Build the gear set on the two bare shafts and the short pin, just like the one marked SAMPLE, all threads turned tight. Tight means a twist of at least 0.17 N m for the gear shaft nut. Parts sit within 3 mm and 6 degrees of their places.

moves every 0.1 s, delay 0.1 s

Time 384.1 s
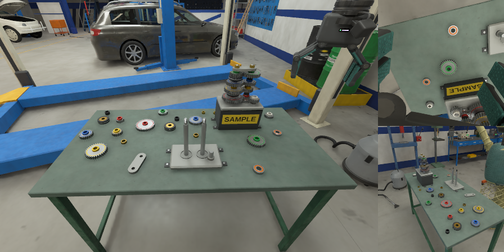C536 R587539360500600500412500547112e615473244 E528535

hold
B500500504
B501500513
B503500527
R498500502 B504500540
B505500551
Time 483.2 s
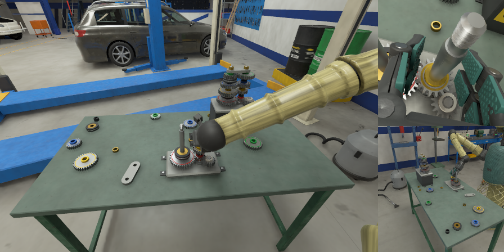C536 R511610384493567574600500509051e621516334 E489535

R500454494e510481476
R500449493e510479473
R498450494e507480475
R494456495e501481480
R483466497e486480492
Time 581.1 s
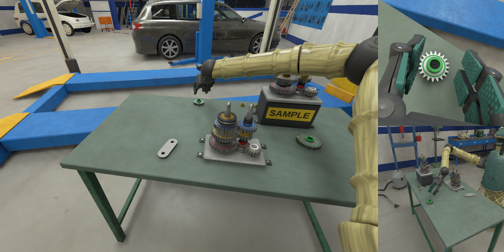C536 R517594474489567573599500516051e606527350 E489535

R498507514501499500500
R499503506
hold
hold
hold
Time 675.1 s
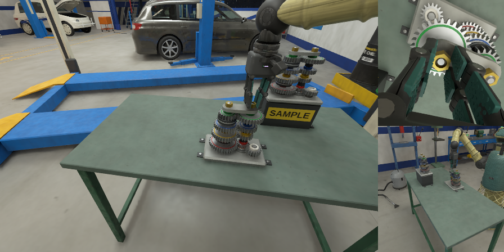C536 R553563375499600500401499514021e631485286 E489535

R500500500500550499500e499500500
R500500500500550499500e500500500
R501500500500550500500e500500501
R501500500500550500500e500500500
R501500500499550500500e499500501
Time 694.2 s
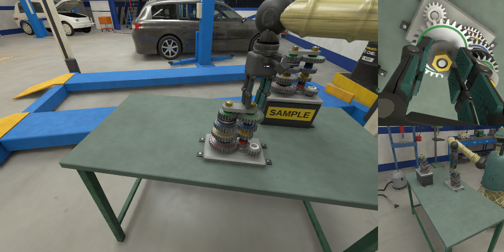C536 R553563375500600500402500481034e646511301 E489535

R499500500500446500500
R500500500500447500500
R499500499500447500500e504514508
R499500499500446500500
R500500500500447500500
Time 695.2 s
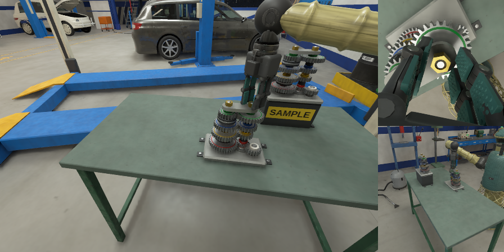C536 R552563375501600500560500420034e650525309 E489535

R500500500500446500500
R500500499500447500500e501509505
R499499499500448500500
R499500500500449500500
R499500500500450500500e502510505
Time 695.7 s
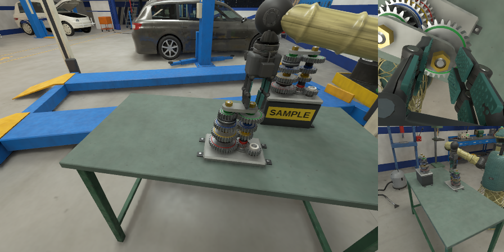C536 R552563375500600500600500506034e651530312 E489535

R500500500500457500500
R500500500500476500500
hold
hold
hold
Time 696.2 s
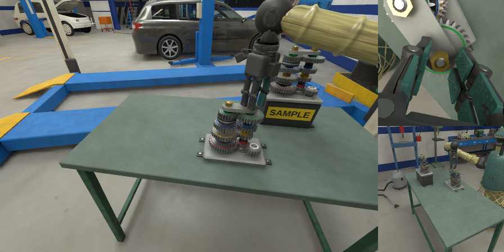C536 R553563375500600500585500553034e651533314 E489535

R500500500500500500477
hold
hold
hold
hold
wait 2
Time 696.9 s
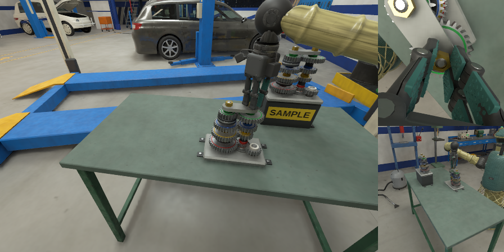C536 R553563375500600500585500553019e651533314 E489535

hold
R500499500500508500500
R500499500500528500500
R500500500500545500500e500494496
R500500500500550500500
R500500500500551500500
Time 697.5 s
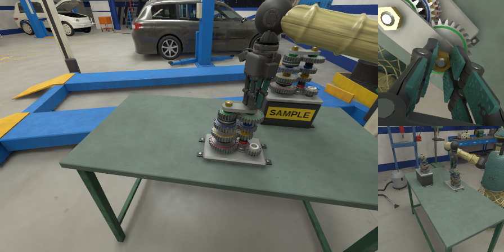C536 R552563375500600500598500519018e651532313 E489535

R500500500500553500500e498492496
R500500500500554500500
R500500500500553500500
R500500500500553499500e498490495
R500500500499554499500
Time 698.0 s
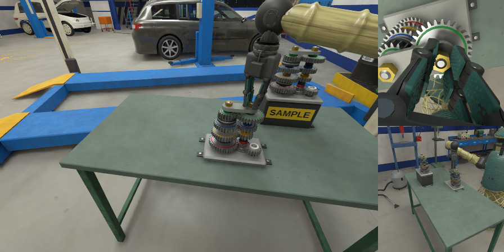C536 R552563375500600500570500429018e651527310 E489535

R500500500499554500500
R500500500500553499500e498490495
R500500500500553499500
R500500500499554500500
R500500500499554500500e496487493
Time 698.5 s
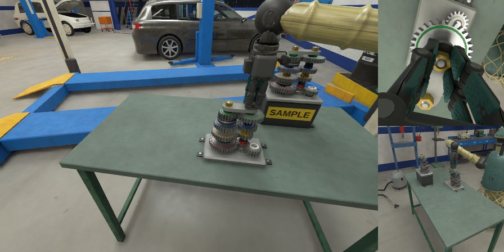C536 R552563375500600500477500403018e649521307 E489535

R500500500499553499500
R500500500499553499500e496486493
R500500500500554500500
R500500500500554500500e495485491
R500500500500553499500
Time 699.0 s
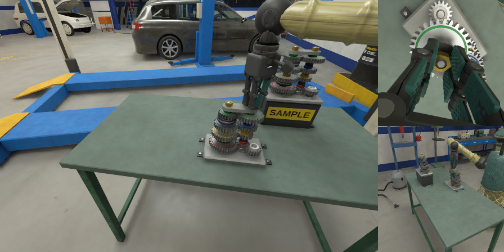C536 R552563375500600500405499468018e647514303 E489535

R500500500499553499500e492482490
R500500500499554499500
R500500500500554499500e491480489
R500500500500553499500
R500500500500554500500e487477488
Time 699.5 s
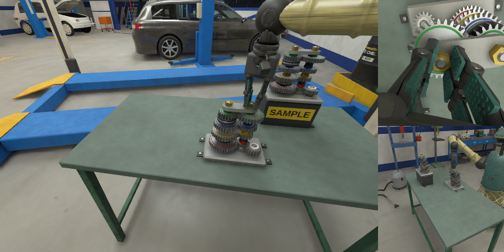C536 R552563375499600500422500562018e643504297 E489535

R500500500500554499500e485476487
R500500500500548499500
R500500501500529500500
hold
hold
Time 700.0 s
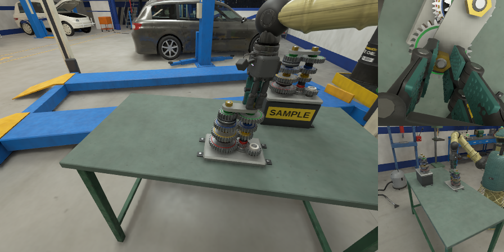C536 R552563375499600500496499600018e637493291 E489535

R500500500500500500500
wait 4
R500500500500500500500
hold
hold
hold
R500500500500500500515
hold
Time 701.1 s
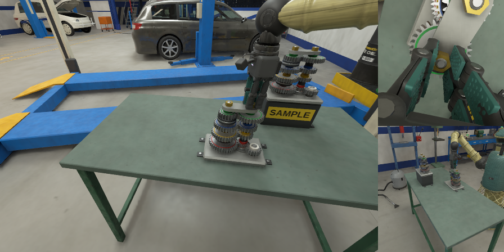C536 R552563375499600501498499600019e636492290 E489535

hold
hold
R499499500500493500500
R500499500500474499500e508512508
R500500500500456499500
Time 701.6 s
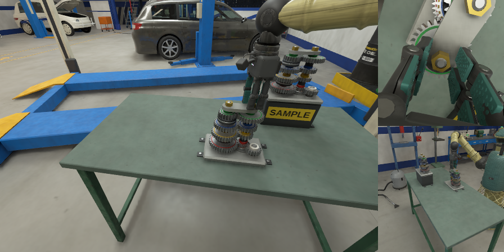C536 R552563375499600501489499599034e637493290 E489535

R500501500499448500500e515525515
R500500500500447500500
R500500500500447500500e512523513
R499500499500447500500
R499500500500447500500e509520512
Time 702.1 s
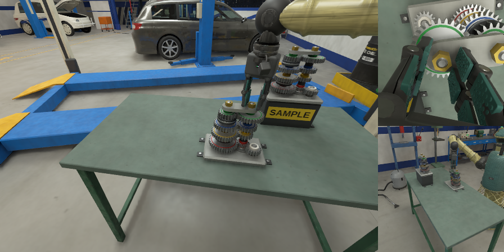C536 R553563375500600500412500547034e643504297 E489535

R499500500500446500500
R500500500500446500500e506518511
R500500500500447500500
R499500500500447500500e505516510
R499500500500447500500
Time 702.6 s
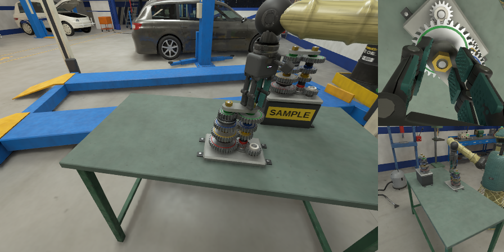C536 R553563376500600500413500450034e647514303 E489535

R499500500500447500500
R500500499500446500500e504514507
R500500499500446500500
R500500500500447500500e503513507
R499499500500447500500
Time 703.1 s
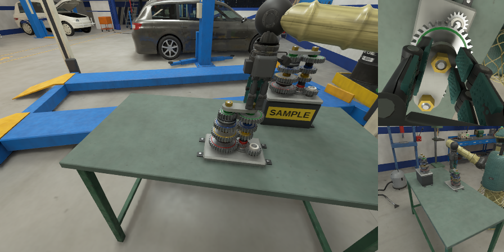C536 R553564375500600500496500400034e650521307 E489535

R499500500500447500500
R499500500500446500500e502512507
R499500499500446500500
R500500500500447500500
R500500499500447500500e502511505
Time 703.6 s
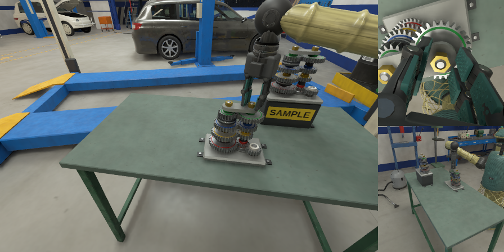C536 R552563375500600500582500443034e651527310 E489535

R499499499500447500500
R499500500500448500500
R499500500500449501500
R499500500500451501500e502511505
R500500500500468500500
